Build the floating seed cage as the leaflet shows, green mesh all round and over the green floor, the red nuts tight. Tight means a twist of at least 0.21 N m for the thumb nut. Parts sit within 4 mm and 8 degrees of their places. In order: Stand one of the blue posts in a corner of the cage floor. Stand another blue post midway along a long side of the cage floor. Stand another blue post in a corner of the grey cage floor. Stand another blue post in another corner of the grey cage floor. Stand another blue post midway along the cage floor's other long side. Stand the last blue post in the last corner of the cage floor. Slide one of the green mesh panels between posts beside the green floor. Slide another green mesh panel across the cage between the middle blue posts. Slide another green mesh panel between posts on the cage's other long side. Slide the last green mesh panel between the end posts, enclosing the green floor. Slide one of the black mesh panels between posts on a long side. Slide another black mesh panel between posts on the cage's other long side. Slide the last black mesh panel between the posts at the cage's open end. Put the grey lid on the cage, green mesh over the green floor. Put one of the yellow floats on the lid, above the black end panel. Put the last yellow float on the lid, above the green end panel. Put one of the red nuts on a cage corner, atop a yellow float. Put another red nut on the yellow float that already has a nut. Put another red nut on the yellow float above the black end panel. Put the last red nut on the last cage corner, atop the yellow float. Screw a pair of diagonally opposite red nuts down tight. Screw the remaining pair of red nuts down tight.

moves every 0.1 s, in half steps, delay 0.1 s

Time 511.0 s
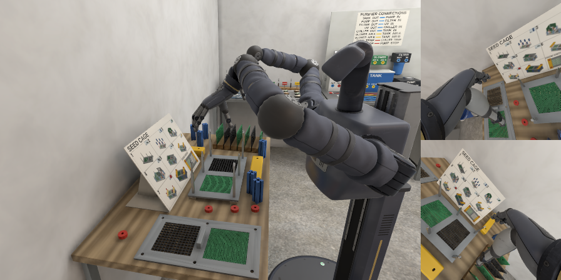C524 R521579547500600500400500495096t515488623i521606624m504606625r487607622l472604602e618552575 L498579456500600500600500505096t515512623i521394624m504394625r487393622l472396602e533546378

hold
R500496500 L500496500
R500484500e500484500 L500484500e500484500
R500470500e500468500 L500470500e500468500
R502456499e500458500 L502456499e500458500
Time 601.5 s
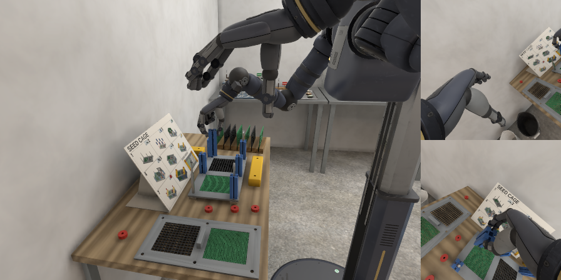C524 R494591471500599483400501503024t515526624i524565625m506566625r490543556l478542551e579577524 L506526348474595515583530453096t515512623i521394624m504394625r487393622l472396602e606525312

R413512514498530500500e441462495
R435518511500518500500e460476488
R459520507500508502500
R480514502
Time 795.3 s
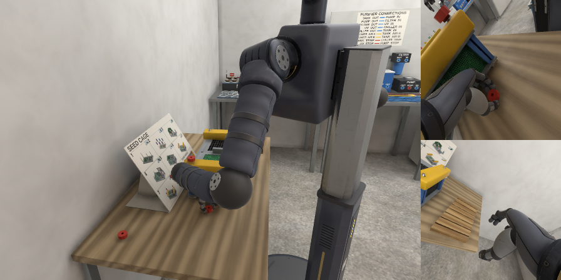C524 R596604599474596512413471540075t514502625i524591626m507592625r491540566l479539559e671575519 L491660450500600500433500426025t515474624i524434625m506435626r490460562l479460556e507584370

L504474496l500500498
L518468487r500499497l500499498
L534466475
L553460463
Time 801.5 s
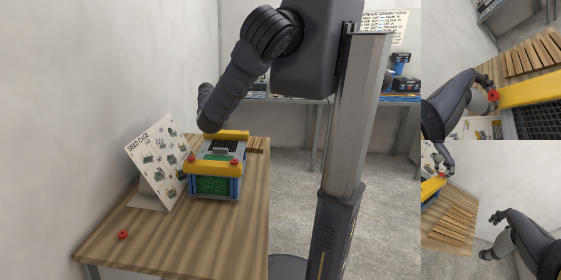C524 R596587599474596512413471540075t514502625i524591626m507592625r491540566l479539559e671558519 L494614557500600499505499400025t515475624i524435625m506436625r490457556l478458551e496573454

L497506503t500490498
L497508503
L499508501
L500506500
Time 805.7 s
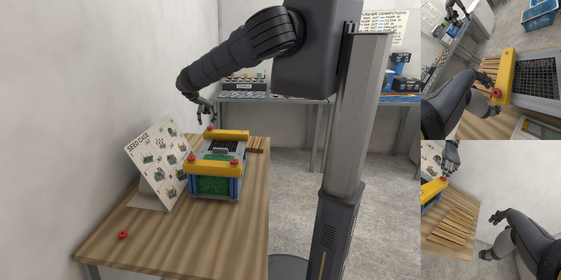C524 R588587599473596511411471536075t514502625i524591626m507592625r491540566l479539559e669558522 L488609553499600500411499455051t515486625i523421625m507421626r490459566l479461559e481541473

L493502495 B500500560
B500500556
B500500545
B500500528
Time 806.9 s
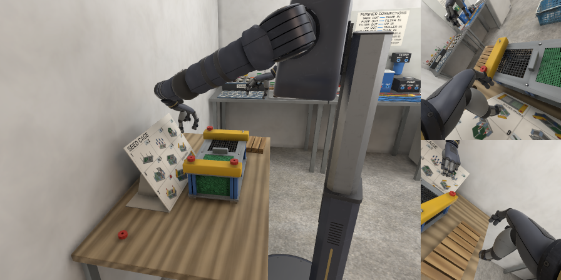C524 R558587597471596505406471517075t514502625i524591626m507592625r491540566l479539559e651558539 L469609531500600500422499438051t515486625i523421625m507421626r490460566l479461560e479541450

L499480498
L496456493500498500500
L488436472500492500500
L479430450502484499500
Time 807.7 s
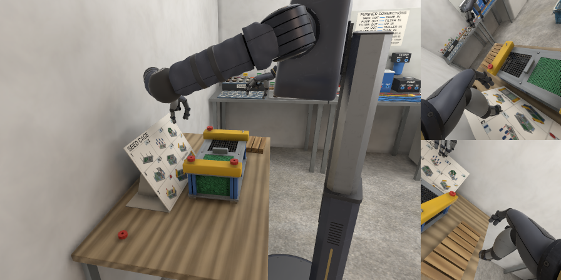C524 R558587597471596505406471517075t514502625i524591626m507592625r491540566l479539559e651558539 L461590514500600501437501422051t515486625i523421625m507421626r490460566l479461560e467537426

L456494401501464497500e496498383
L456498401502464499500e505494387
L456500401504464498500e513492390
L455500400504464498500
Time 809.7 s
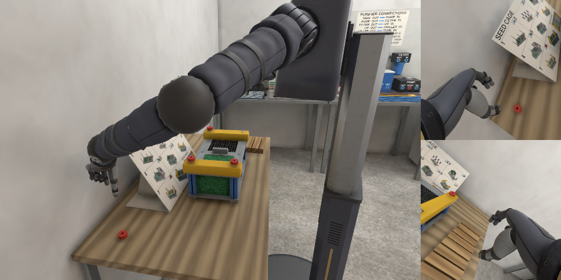C524 R558587597471596505406471517075t514502625i524591626m507592625r491540566l479539559e651558539 L418616419495599509554510416051t515486625i523421625m507421626r490460566l479461560e487531352

L500608500
L502608499
L500600500
L500588500
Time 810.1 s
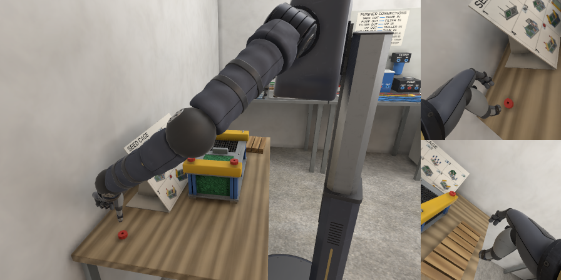C524 R558587597471596505406471517075t514502625i524591626m507592625r491540566l479539559e651558539 L417639419495599509554510416051t515486625i523421625m507421626r490460566l479461560e488547361

L503564501
L503540501
L500518500
hold
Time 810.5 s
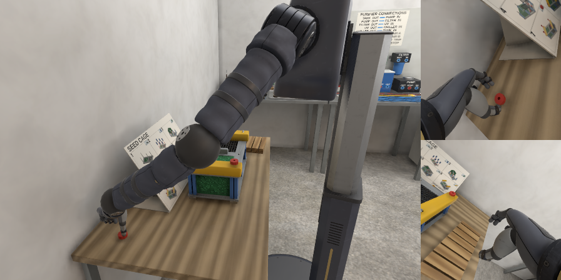C524 R558587597471596505406471517075t514502625i524591626m507592625r491540566l479539559e651558539 L418652419495599509554510416051t515486625i523421625m507421626r490460566l479461560e490558371

hold
hold
hold
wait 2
L499514498t500495500i500505500m500506500
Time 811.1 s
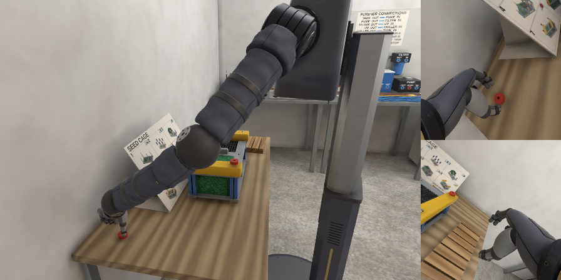C524 R558587597471596505406471517075t514502625i524591626m507592625r491540566l479539559e651558539 L418652419495599509554510416051t515486625i523421625m507421626r490460566l479461560e490559372

L499530498
L501536502t500495500i500505500m500506500
L501530502498498501500t500495500i500505500m500506500
L500518500t500495500i500505500m500506500
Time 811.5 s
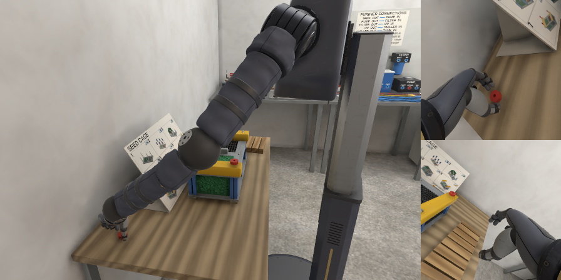C524 R558587597471596505406471517075t514502625i524591626m507592625r491540566l479539559e651558539 L418658419495599509554510416039t515481625i523426625m507427626r490460566l479461560e490563377

Lt500495500i500505500m500506500
Lt499495500i500505500m500506500
Lt499494500i500505500m500506500
Lt500497500i500505500m500503500
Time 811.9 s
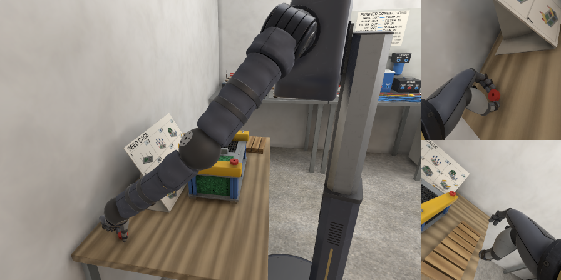C524 R558587597471596505406471517075t514502625i524591626m507592625r491540566l479539559e651558539 L418659419494599508554510417027t515476625i523433626m507435626r490460566l479461560e490564380

Lt500497499i500501500m500502499
Lt500493498i500502499m500504498r500500499
Lt501488497i500504498m499506497r500500497l501500498
Lt501486496i499506498m499507497
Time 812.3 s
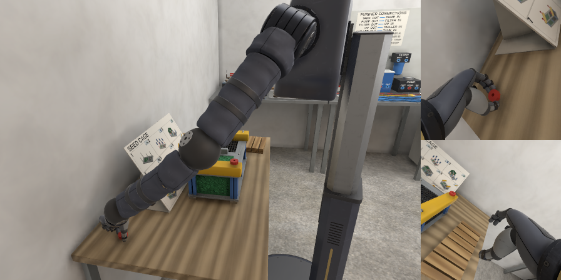C524 R558587597471596505406471517075t514502625i524591626m507592625r491540566l479539559e651558539 L418659419494599508554510417025t515475625i524434625m507436626r490460566l479461559e490564380

Lt501487497r500500497l501500497
Lm500506498r500500497
Lr500500497l501500497
Lr500500497
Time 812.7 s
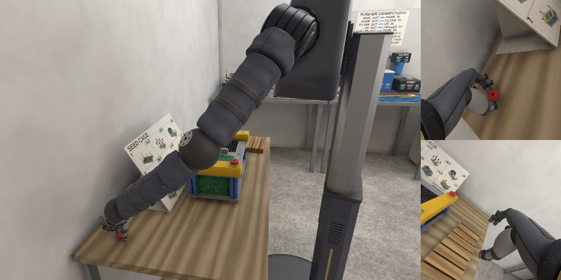C524 R558587597471596505406471517075t514502625i524591626m507592625r491540566l479539559e651558539 L418659419494599508554510417024t515474624i524434625m506437625r490460562l479461556e490564380

L500498500
L500484500r500499497l500500498
L500464500e495472460
L499436498e492450437
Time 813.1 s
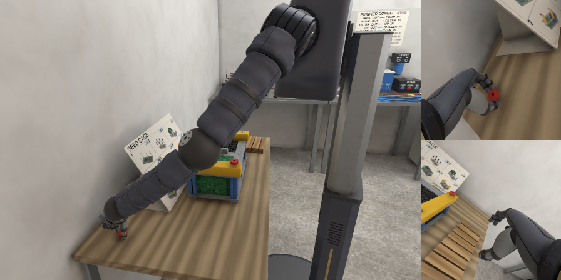C524 R558587597471596505406471517075t514502625i524591626m507592625r491540566l479539559e651558539 L418657419494599508554510417024t515474624i524434625m506437625r491460559l479461553e490563378

L499412498r499499498l500499499e489434427
L500398500e486422430
L503394501e486414438
L501392502502502499500r500499499l500499499e488416447
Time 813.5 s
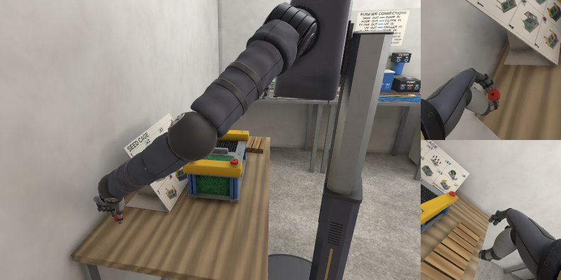C524 R558587597471596505406471517075t514502625i524591626m507592625r491540566l479539559e651558539 L417638419494599508554510417024t515474624i524434625m506437625r490459557l479460552e488549363

L504392503
L509394509
L516398519500502500500
L532408535500506500500
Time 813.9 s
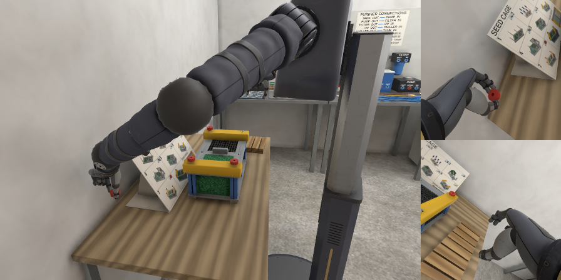C524 R558587597471596505406471517075t514502625i524591626m507592625r491540566l479539559e651558539 L419614420494599508554510416024t515474624i524434625m506437625r490458556l478459551e487532353

L547422552501508497500
L559442566501512497500
L566460574502514499500
L569476577500514500500
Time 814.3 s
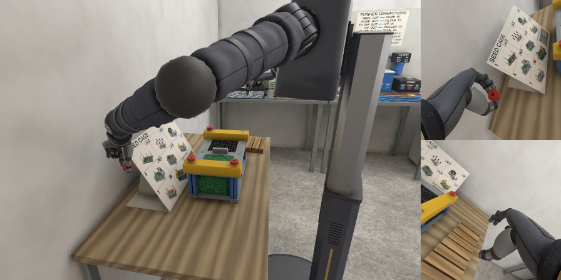C524 R558587597471596505406471517075t514502625i524591626m507592625r491540566l479539559e651558539 L430599432495599509547510412024t515474624i524434625m506437625r490458556l478459551e488523349

L570484579500514500500
L573492579502514499500
L574498581501516497500
L574500581499516498500e475526535
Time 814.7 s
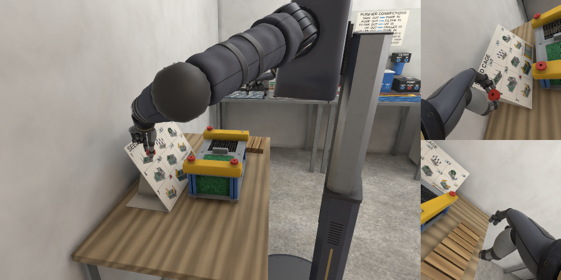C524 R558587597471596505406471517075t514502625i524591626m507592625r491540566l479539559e651558539 L446596449496599510537511408024t515474624i524434625m506437625r490458556l478459551e486525351

L571500580500514500500
L571500580502514499500
L573500579502514499500
L573498579500514500500
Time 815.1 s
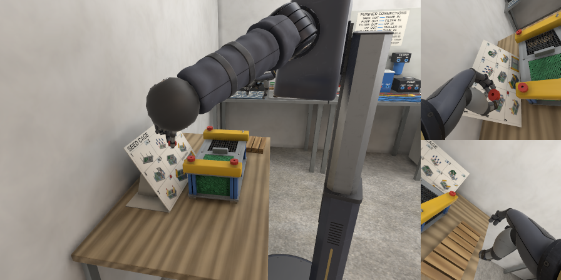C524 R558587597471596505406471517075t514502625i524591626m507592625r491540566l479539559e651558539 L462596467497599510527510404024t515474624i524434625m506437625r490458556l478459551e481533360

L573498579500516500500
L573500579500516500500
L573500579500514500500
L573500579500514500500e486538582
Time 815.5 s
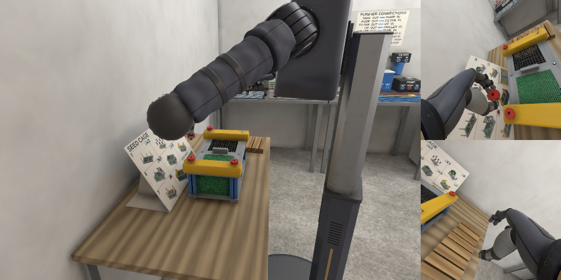C524 R558587597471596505406471517075t514502625i524591626m507592625r491540566l479539559e651558539 L478596485498599510516510402024t515474624i524434625m506437625r490458556l478459551e476543374

L573500579500514500500e488534585
L573500579500514500500
L573500579500516500500
L573500579503516501500
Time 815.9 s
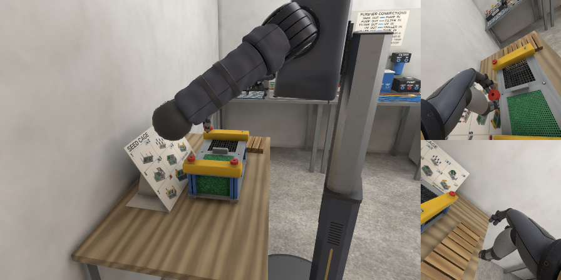C524 R558587597471596505406471517075t514502625i524591626m507592625r491540566l479539559e651558539 L494596502500600510505510401024t515474624i524434625m506437625r490458556l478459551e474551393

L573498579503514501500
L574500577500514500500
L573500579500514500500e517510597
L573504579500514500500
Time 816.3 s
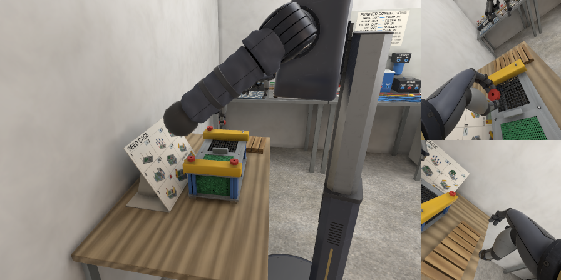C524 R558587597471596505406471517075t514502625i524591626m507592625r491540566l479539559e651558539 L510596520500599510494510401024t515474624i524434625m506437625r490458556l478459551e477557414

L572510578500516500500
L571518576502514499500
L568526575502512499500
L562542567500508500500
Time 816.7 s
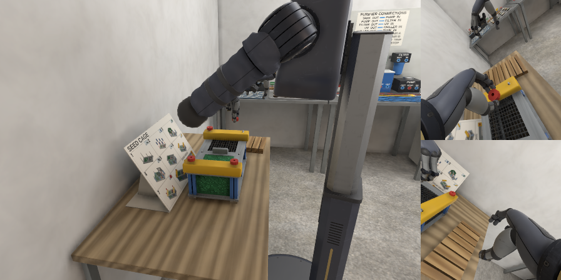C524 R558587597471596505406471517075t514502625i524591626m507592625r491540566l479539559e651558539 L526599537502599510483510402024t515474624i524434625m506437625r490458556l478459551e483559434

L552556556500506500500
L534560534t500488497i499507498m500505498r500499500l500499500
L515552515
L502532504
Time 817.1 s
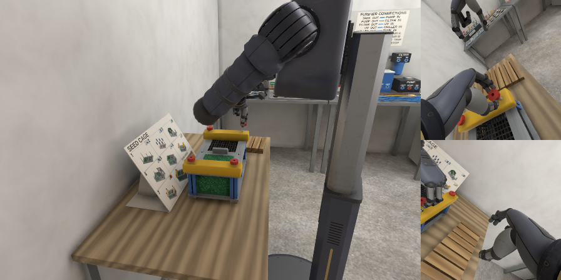C524 R558587597471596505406471517075t514502625i524591626m507592625r491540566l479539559e651558539 L536611548502600509479509403024t515474624i523434625m506437625r490457556l478459551e494562447

hold
hold
hold
L502500499
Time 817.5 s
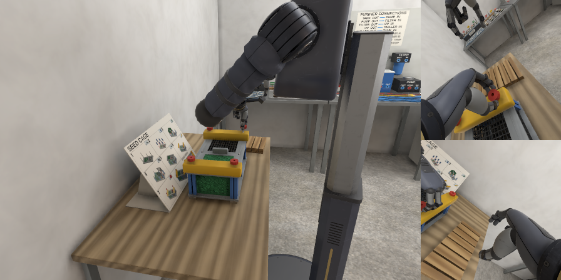C524 R558587597471596505406471517075t514502625i524591626m507592625r491540566l479539559e651558539 L535613548502600510479510403024t514474624i523434625m506436625r490457556l478458551e496564447

hold
L499500498
hold
Lt502488498m500505499
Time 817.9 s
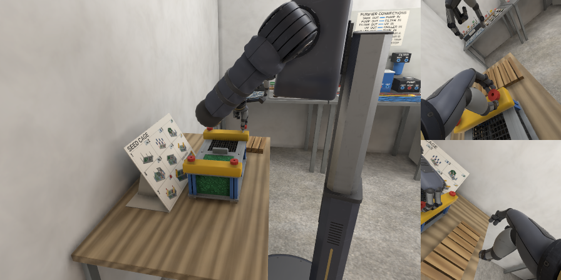C524 R558587597471596505406471517075t514502625i524591626m507592625r491540566l479539559e651558539 L536614548502600510479510403024t514474624i523434625m506436625r490457556l478458551e496564447

L498504501
L496508505
L496508505
L496506502
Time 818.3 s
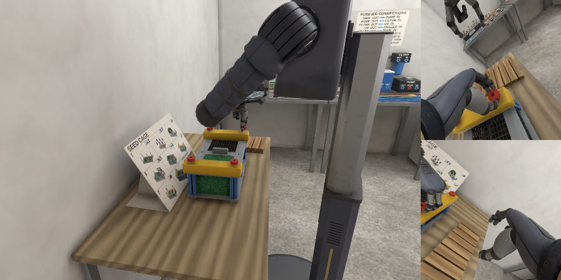C524 R558587597471596505406471517075t514502625i524591626m507592625r491540566l479539559e651558539 L535615548502600510479510403024t515474625i523434625m506436626r490457556l478458551e496564447

L499506498
L502508499
L500508500
L500508500
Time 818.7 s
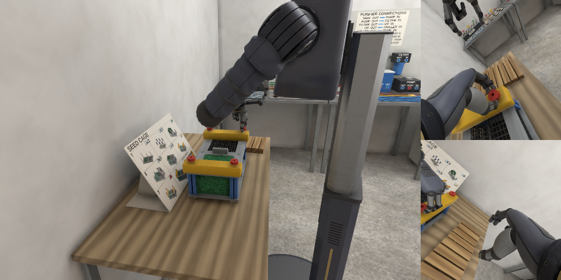C524 R558587597471596505406471517075t514502625i524591626m507592625r491540566l479539559e651558539 L535616548502599510479510403024t515474625i523434625m506436626r490457556l478458551e497564447

hold
L500504500t502487497m500505498
hold
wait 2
L498500501500516500500e480480508
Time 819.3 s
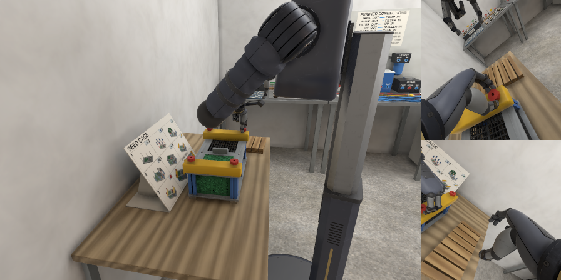C524 R558587597471596505406471517075t514502625i524591626m507592625r491540566l479539559e651558539 L535617548502599510479510403024t515474625i523434625m506437626r490457556l478458551e497565447

L498500501500532500500
L498500501502538499500e483478511
L500500500502538499500
L500500500500538500500e495482516
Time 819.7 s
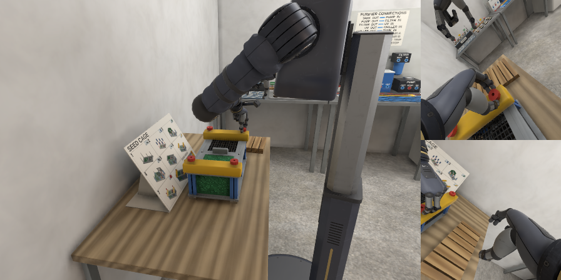C524 R558587597471596505406471517075t514502625i524591626m507592625r491540566l479539559e651558539 L535617549504599509461510408024t516474625i524434625m506437626r490457556l478458551e493560449

L500500500500540500500
L500500500500540500500
L500500500500536500500
L500500500502522499500
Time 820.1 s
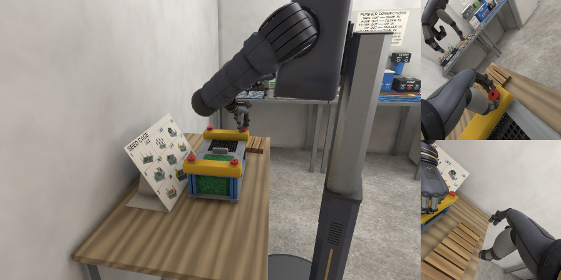C524 R558587597471596505406471517075t514502625i524591626m507592625r491540566l479539559e651558539 L535617549506600508436510424024t516474625i524434625m506437626r490457556l478458551e493556454

hold
hold
hold
R486504491500498500500t501503500i500497500m499496500 L500498500t500491498i499506499m500503499
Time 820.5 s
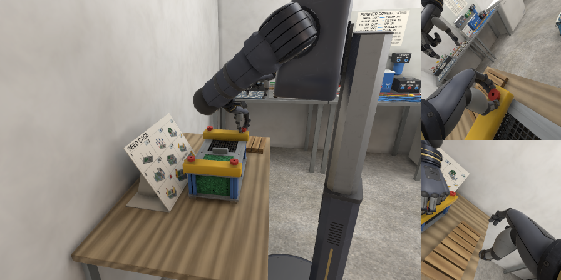C524 R558587597471596505406471517075t514502625i524591626m507592625r491540566l479539559e651558539 L535617549507599508429511430024t516474625i524434625m506437626r490457556l478458551e494556455

R470510482499494498500t501511500i500489500m499488500 Lt500497500i500502500m500501500
R452514473500484496500t500511500i500489500 L499496498500500500500t500501500i500499500m500499500
R443516469500472496500t500503500i500499500m500499500 L499492498t500502500i500498500m500498500
R445516468499466494500t500512499i499495499m500495499r499500498l500500499 L499480494t500503500i500497500m500497500
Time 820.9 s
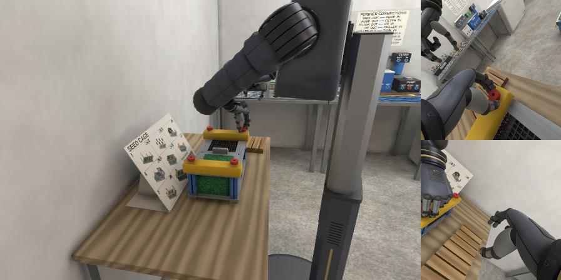C524 R552589593473596503405472511056t515510625i524582626m506582625r491540566l479539559e649558542 L535617549507599508429510430026t516475625i524433626m506436626r490457556l478458551e494556455

R448514469501464493500t500499500i500499500m500499500r499500500l500500501 L496468484t500504500i500496500m500496500
R448514469501462493500t500509499i499493499m500493499r500500499l500500499 L490464458500494500500t500510499i500488500m500486499r500501502l501502502
R448514469501462493500t500498500i500499500m500500501r500500501l500500501 L484466430498490501500i500491500r500502506l500501503
R448514469501464493500 L480478409496486502500t499506500r500501504l500502506
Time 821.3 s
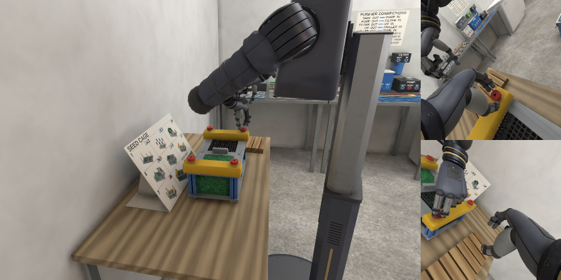C524 R540593586478597497404478485048t515515624i524579625m506579625r490540565l479539559e641556555 L534611544506599508430510429038t516480625i524426626m506429626r490457557l478459552e488554450

R449512468503464492500 L479492398496484502500m500498500r500501503
R450512469503462494500i500501500 L477498395496482502500r500500502l500500503
R451514471503462494500 L480498396496482502500l501500502e468498399
R451514471503464494500 L480498396495482503500r500500502
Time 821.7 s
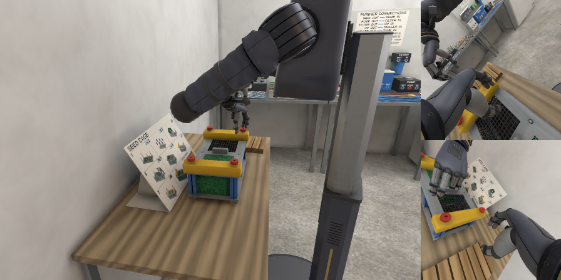C524 R529596579485599493411484457049t515515624i523579625m506579626r490540566l478539560e629555566 L529608523504600507439508421051t515486625i524421626m506421625r490459562l478461557e478555430

R449514470504464495500 L480498396495484503500r500500502
R448516469504464495500 L478500397496484500500r500500502l500500501
R449514468504464495500 L477500395496482500500r500500502
R449514468504462495500 L477500395495482503500
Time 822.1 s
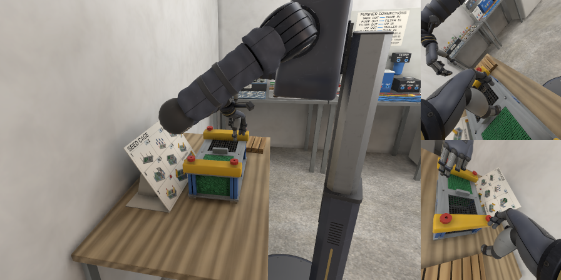C524 R518599573492599493426489434050t515515624i523579625m506579626r490540566l478539560e612558571 L524608500502600504450505413051t515486625i524421626m506421625r490459564l479461559e474554407

R449514468506462495500 L480498396495482503500r500501501
R450516469507464496500 L480500400496484500500
R450516469507464496500 L478504406496488500500
R448518466507464496500 L485512427498492501500
